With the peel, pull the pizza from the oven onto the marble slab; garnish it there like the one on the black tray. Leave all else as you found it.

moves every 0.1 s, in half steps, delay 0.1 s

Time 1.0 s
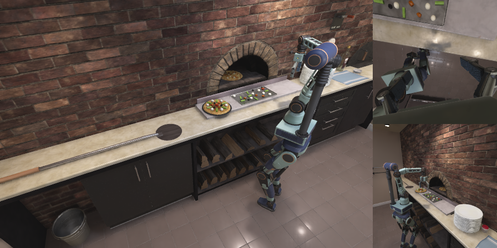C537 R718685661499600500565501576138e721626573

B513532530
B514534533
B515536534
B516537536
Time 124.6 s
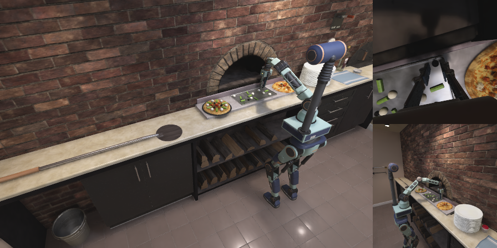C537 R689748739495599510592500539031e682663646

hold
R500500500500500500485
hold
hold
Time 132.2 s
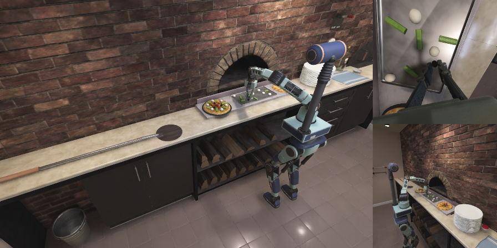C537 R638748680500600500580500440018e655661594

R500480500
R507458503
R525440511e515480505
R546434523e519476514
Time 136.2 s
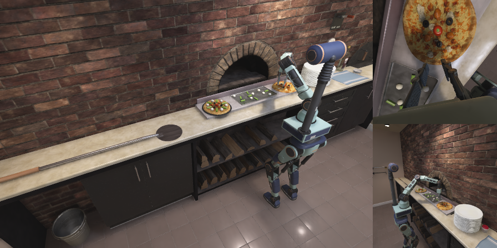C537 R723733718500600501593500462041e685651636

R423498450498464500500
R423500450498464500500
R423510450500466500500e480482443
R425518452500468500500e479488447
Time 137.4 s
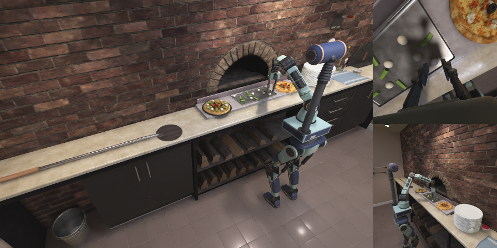C537 R695740701500600500600500505041e679644618

R500516500
R500534498
R500540498
R500532498
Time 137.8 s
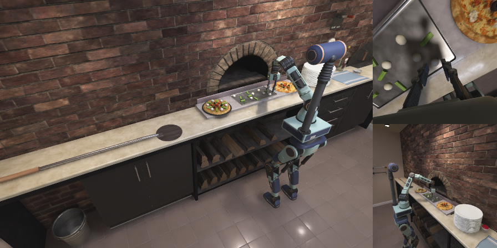C537 R695744700500600500600500505041e678646619

R500520500
R500508500
hold
R500500500500500500484
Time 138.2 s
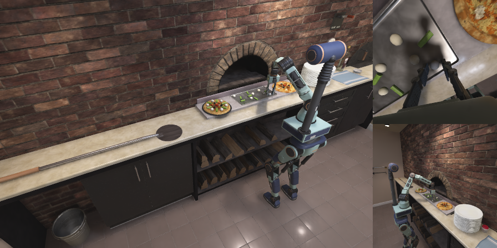C537 R695748700500600500600500505041e677646620

hold
hold
hold
hold
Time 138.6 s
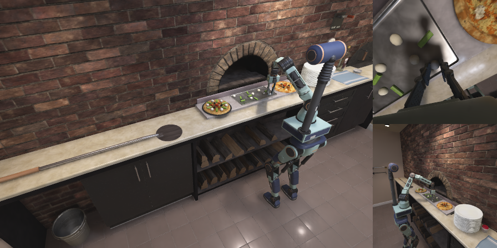C537 R695748700500600500600500505027e677646620

hold
R500482502
R503464505e503494493
R512444518
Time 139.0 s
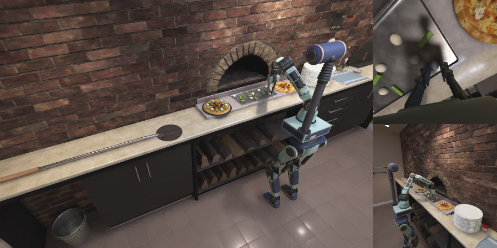C537 R695745701500600500600500505026e678646619

R523436534
R542450555502500502500
R555472570
R559490582502500502500e523530575
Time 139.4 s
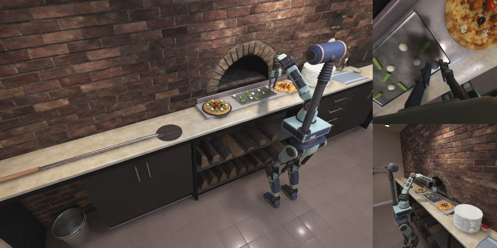C537 R702734710499600502600501505026e683646627

R560498584e526536578
R561502581502500502500e534538577
R561502581504500501500e541538573
R559502582504500501500e547542572
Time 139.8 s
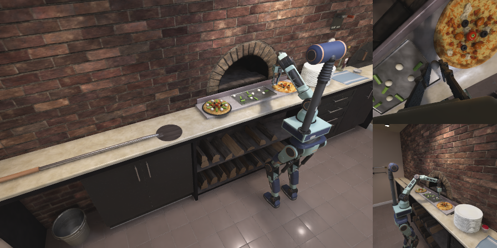C537 R716733727499600502600501505026e690655645

R560500584504500501500e555544570
R562502583505500503500e565548566
R561510581505500503500e572554563
R554528573504500501500e567560558
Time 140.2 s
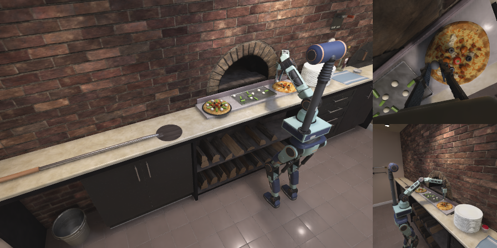C537 R729733745498600504600502505026e705666660

R545544562504500501500e557560548
R526550538
R511544516
R501526504
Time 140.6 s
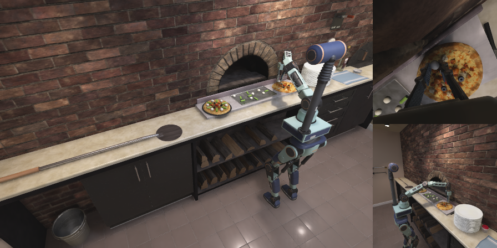C537 R738743756497600505600503506026e713676668

R498510502502500500507
hold
hold
R500500500
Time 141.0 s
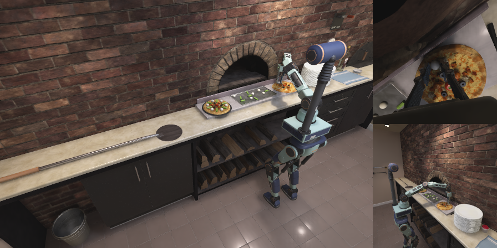C537 R738745756497600506600503506034e713677668

hold
hold
R498482498
R491462494500500500508
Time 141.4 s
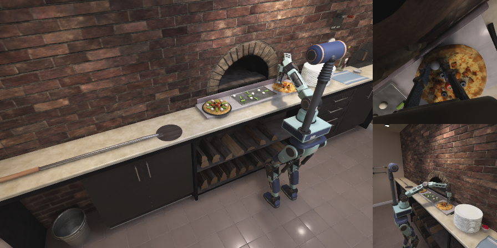C537 R738745756497600506600503506034e713676668

R468448482
R443448471498500498500
R420462459
R410484451498500498500e426464456
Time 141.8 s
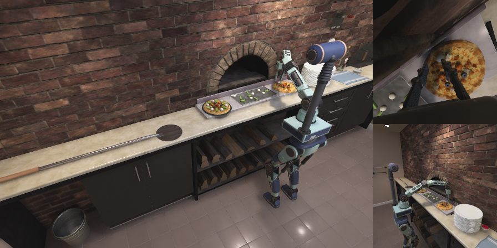C537 R729734752498600506600502505042e705668661

R406496448496500499500e423474452
R404500448495500497500
R404500448
R406498450496500499500
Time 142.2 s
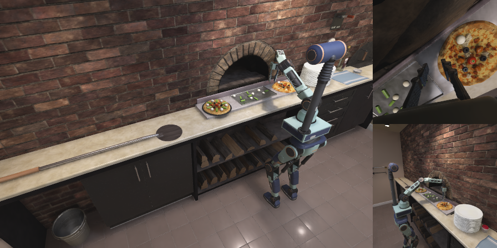C537 R708733740499600504600501505042e689661650

R406500450496500499500
R406502450496500499500e452492453
R406508450e452498455
R413516454498500498500
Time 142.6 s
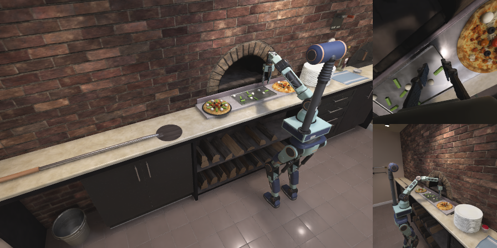C537 R687733729499600502600500505042e678659639

R443526469498500498500
R468534482
R488524492
R495508497
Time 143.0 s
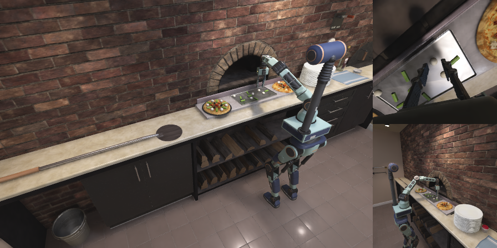C537 R676739723500600501600500505042e674660635

hold
hold
R500518500
R500534500
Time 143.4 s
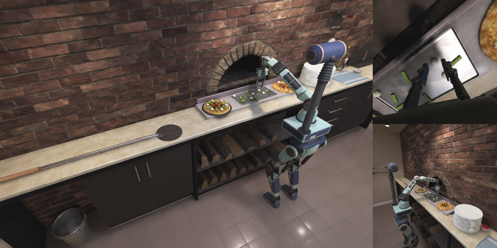C537 R675740723500600501600500505042e673660635

R500540500
R502532500
R502520500500500500500
hold
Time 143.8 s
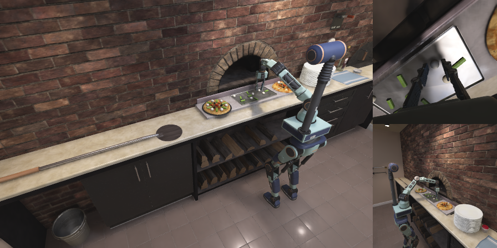C537 R675747723500600500600500505042e672662636

R500502500
R500500500500500500483
hold
hold
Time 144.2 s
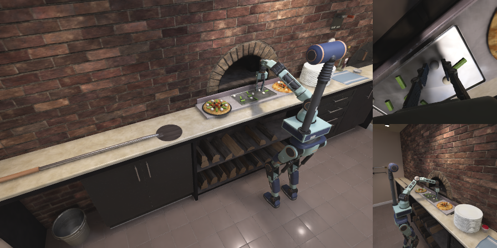C537 R675748723500600500600500505035e672662636

hold
hold
hold
R502480502
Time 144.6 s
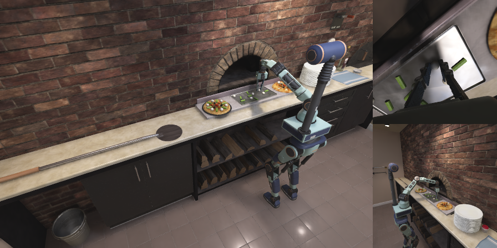C537 R675748723500600500600500505027e672662636

R507460503e506492499
R524440509e517486503
R547434519e529482512
R575448530e538486525
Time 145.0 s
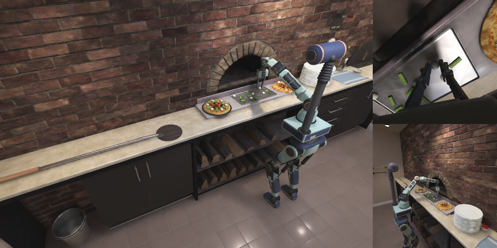C537 R679738725500600500600500505027e676659637

R591476535500500502500e542496534
R600492539e545502540
R602498540e547508541
R602500540502500500500e550510545
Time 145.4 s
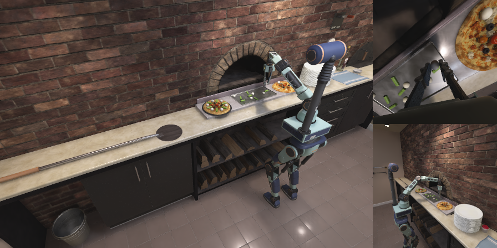C537 R699733732499600501600501505027e686659646

R600502539e552512543
R601502537e556516544
R604500538502500502500e560520545
R602500540
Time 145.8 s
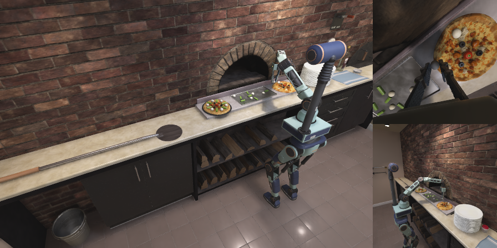C537 R722733740499600501600501505027e699663656

R602502539
R602502539502500500500
R600506539
R591524537502500502500
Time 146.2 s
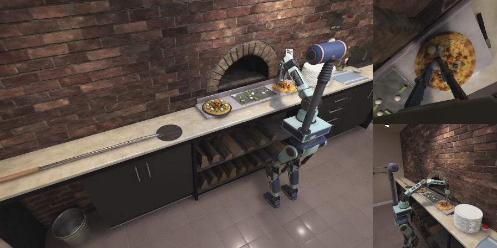C537 R744733749499600502600501505027e717671666

R580542531
R551550518
R522548510
R503530504
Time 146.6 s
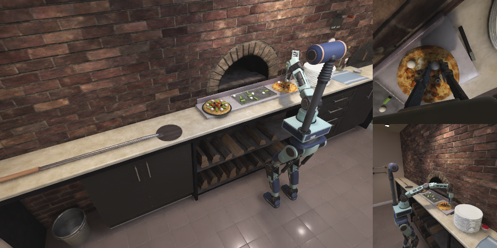C537 R758742754498600502600502506027e727679671

R500512500502500498507
R500500500
hold
hold
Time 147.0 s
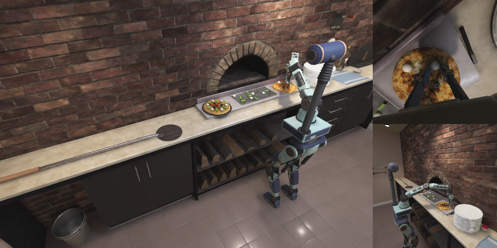C537 R759745754499600503600501506034e726679670

hold
hold
R498482498e498498498
R491464496500500500507e495490495
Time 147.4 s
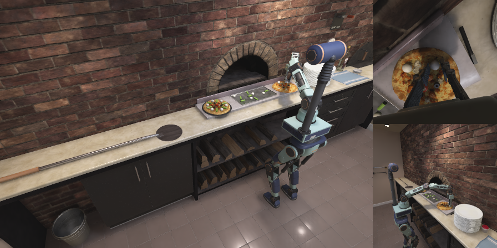C537 R759744754499600503600501506034e726678670

R470450484500496500500e474468485
R451448469500494500500e448450474
R428462455500492500500e423440461
R416482448498490498500e415444452
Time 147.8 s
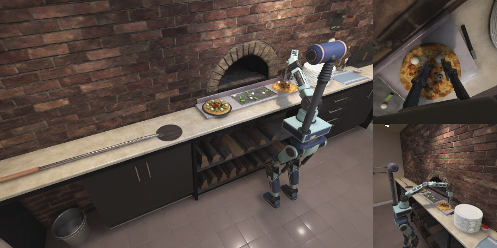C537 R751734749499600504600501509041e715668664

R414494446498488498500e418452449
R411498445498488498500e424458446
R411498443498488498500e434460444
R411498445498488498500e442466444
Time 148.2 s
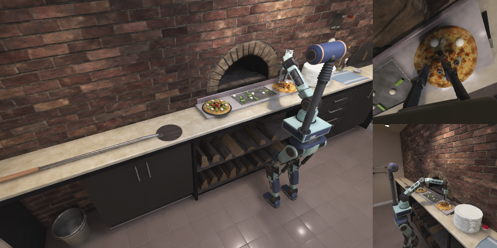C537 R731733738499600503599501517041e698658652

R412500447498488498500e448470443
R414500446498488498500e454472444
R411500445496488501500e458474443
R411498445498488500500e462478444
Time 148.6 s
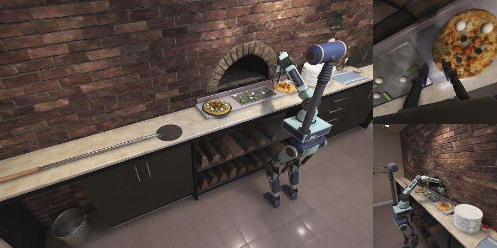C537 R712733726500600502596500526041e687651639

R412498447498488498500e466480442
R414500446498488498500e469484447
R414508448498490500500e471488449
R423518452498492500500e475494456
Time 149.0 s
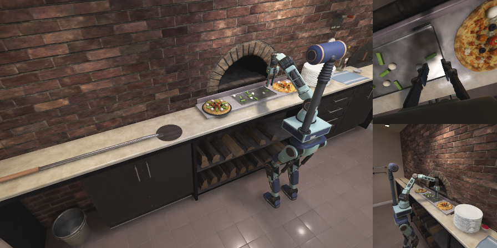C537 R692733714500600501594500535041e680648626

R446528466498492500500
R470532482
R489522494498498500500
R498508498
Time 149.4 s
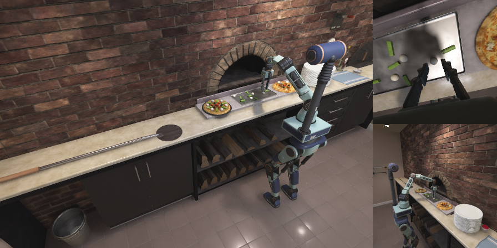C537 R682739708500600500592500539041e677648622

hold
hold
hold
hold
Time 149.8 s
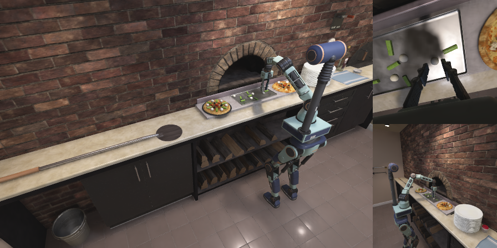C537 R682740708500600500592500539041e677648622

R500516502
R502534502
R502540500
R500534498
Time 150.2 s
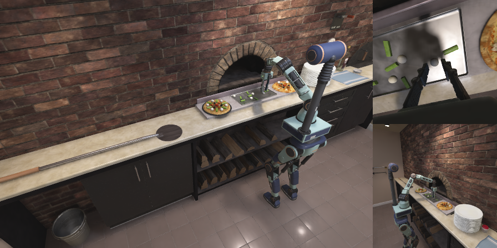C537 R682744708500600500592500539041e676650624

R500520498
R500508500
hold
hold
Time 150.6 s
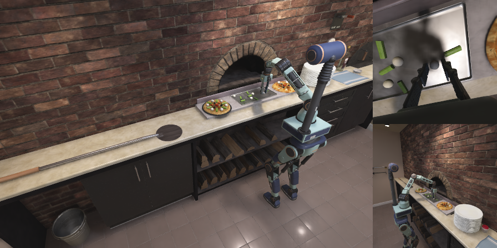C537 R682748708500600500592500539041e675650625

R500500500500500500484
hold
hold
hold
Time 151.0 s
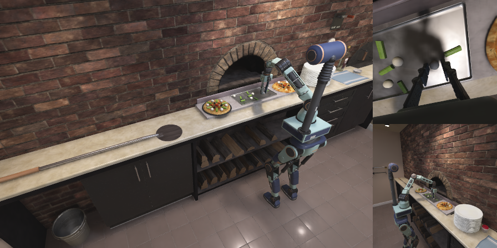C537 R682748708500600500592500539028e675650625

hold
hold
hold
hold
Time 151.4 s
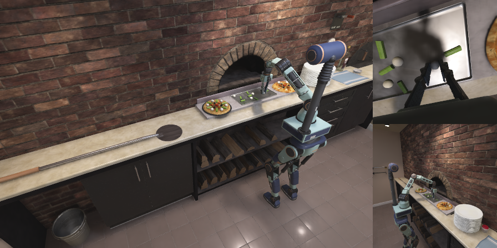C537 R682748708500600500592500539026e675650625

R502480502
R507458503e507490493
R526440509500498500500e515484495
R548434515500496500500e527480505
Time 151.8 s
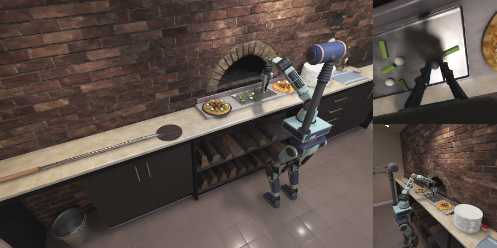C537 R683742708500600500592500539026e677648624

R575450526500494500500e537484521
R594476532500494500500e538494535
R601494535498494500500e537502543
R603498534500494500500e538506547
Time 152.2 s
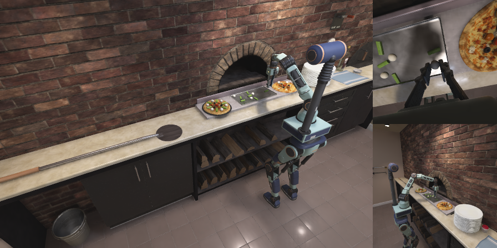C537 R701733714500600500590500543026e685646630

R605500534500494500500e540508547
R605500534500494500500e543512549
R603502534500494500500e545514550
R601502533500494500500e546516548
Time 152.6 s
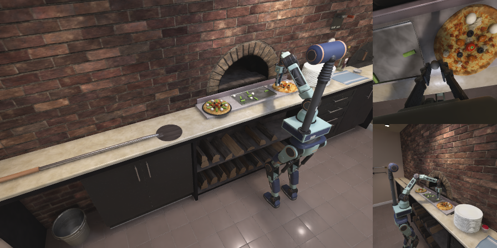C537 R724733721499600499588501547026e695649641

R603500534502494500500e550520547
R605502534502494500500
R603502534500494500500
R601506533500494500500
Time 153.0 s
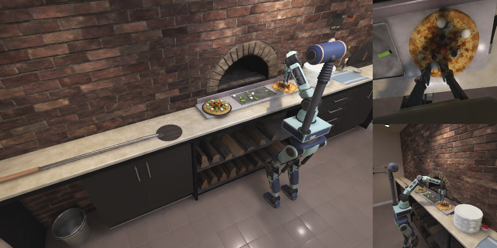C537 R746733728499600500586501552026e708654652

R594524530
R583542526502496500500e547540541
R551550518
R520548508
